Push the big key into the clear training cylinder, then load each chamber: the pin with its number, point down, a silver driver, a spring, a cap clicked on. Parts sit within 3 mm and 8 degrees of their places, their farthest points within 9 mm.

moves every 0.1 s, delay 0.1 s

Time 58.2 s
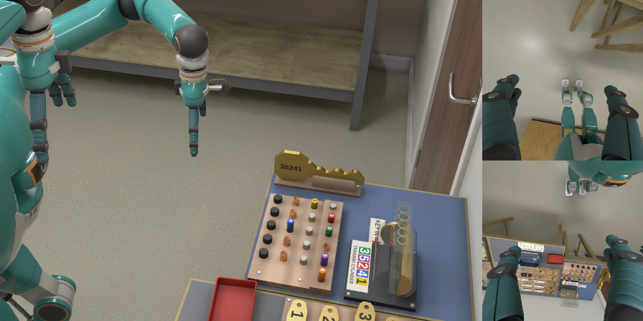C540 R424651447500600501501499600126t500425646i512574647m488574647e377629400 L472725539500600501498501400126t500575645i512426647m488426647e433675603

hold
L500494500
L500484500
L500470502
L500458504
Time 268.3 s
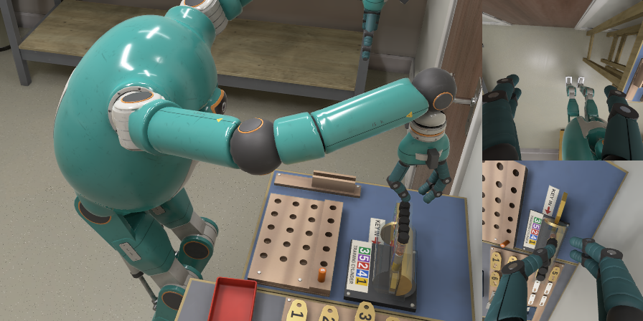C540 R580703460507600501598493517021t500481645i512519647m488519647e505666451 L576693589500600501478501403126t500575645i512426647m488426647e540658651

hold
R500503500
R500506500
R500508500
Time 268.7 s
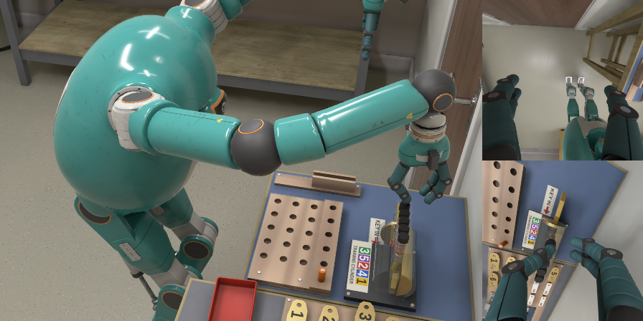C540 R580704460507600501598493517021t500481645i512519647m488519647e505666450 L576693589500600501478501403126t500575645i512426647m488426647e540658651

R500509500
R501512500t500498501
R502513500t500497502
R502513500t500496503
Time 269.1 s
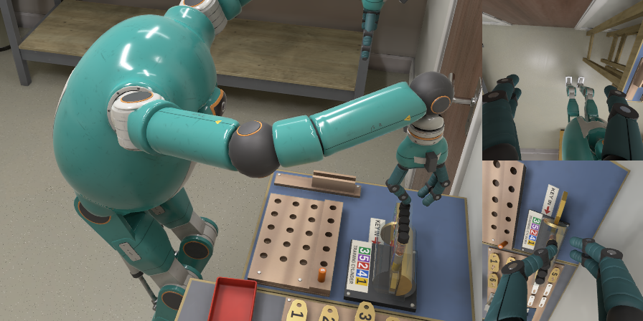C540 R579704460507600501598493517018t500484643i512519647m488519647e505667450 L575693589500600501478501403126t500575645i512426647m488426647e540658651

Rt500495503
Rt500494504
Rt500492504
R504511500
R503505500t500491504
R502497500t500486504i500504500m500504500
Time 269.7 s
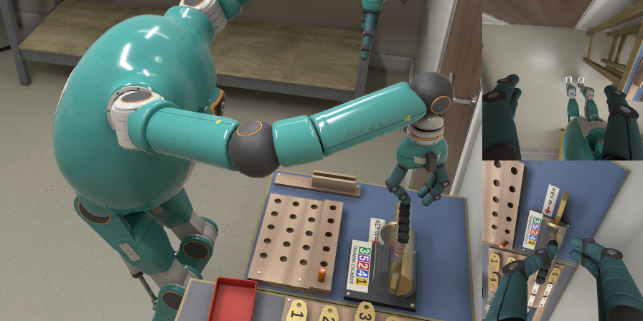C540 R579704460506600501598494517019t500483644i512519647m488519647e505667450 L575693589500600501478501403126t500575645i512426647m488426647e540658651

R497489500t500476503i500513500m500513500
R489483500500498499500t500467500i500521500m500521500
R480483499500492500500t500474498i500526500m500526500
R473487498499486502500t500479498i500528500m500528500e481491486
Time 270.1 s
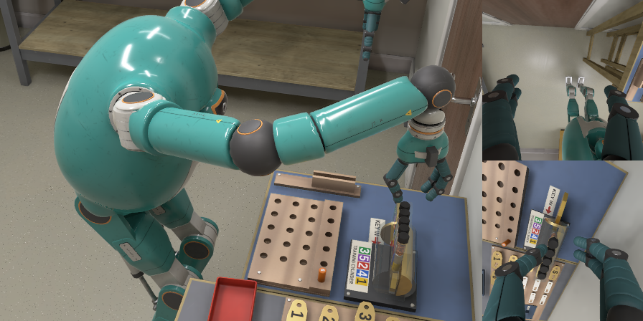C540 R577699460507600501598493520058t500457647i512532647m488532647e502664448 L576693589500600501478501403126t500575645i512426647m488426647e540658651

R469492498499484503500t500482499i500527500m500527500
R468494499499483503500t500488499
R468498499499483503500i500510499m500510499
R468498499499484502500
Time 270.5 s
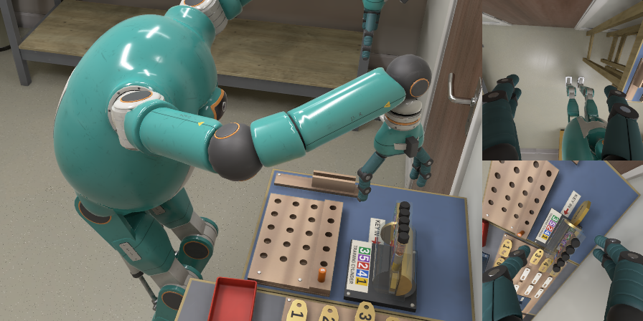C540 R563696460503600501590497543107t500437646i512561647m488561647e493663441 L576693589500600501478501403126t500575645i512426647m488426647e540658651

R473500499499486502500
R479501499500489502500
R488501499500493502500
R495500499
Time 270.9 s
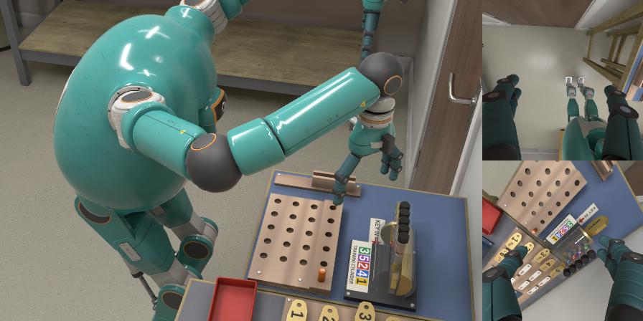C540 R553696460501600500581499559110t500436645i512563647m488563647e486663436 L576693589500600501478501403126t500575645i512426647m488426647e540658651

R499500500
hold
hold
hold
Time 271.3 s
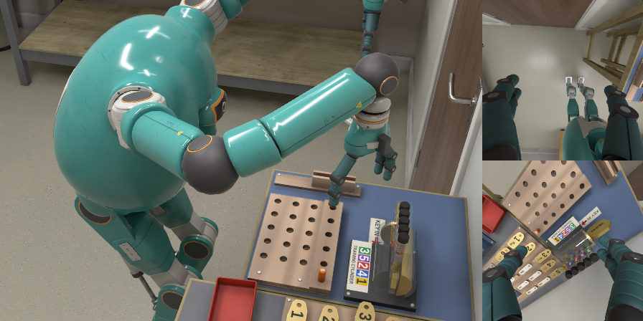C540 R552696459500600500580500560110t500436645i512563647m488563647e486663436 L576693589500600501478501403126t500575645i512426647m488426647e540658651

R500501500
hold
hold
hold
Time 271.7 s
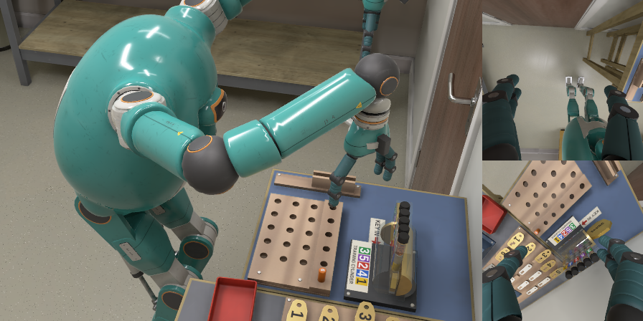C540 R552696459500600500580500560110t500436645i512563647m488563647e486663436 L576693589500600501478501403126t500575645i512426647m488426647e540658651

hold
hold
hold
hold
